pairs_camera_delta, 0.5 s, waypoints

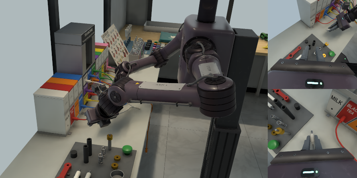R -152 149 1413, -47 88 6, -61 -37 71, 14. L -152 128 1107, -38 40 83, 85 -19 48, 24. Base. Camera 1620, 5 -90 -44

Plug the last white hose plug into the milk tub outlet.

R: position x=-65 y=+10 z=-15 rotation rx=-1.0 ry=+29.9 rz=+13.7 grip=-14 | L: position x=+0 y=+0 z=+0 | base forward=+0 left=+0 turn_left=+0.0
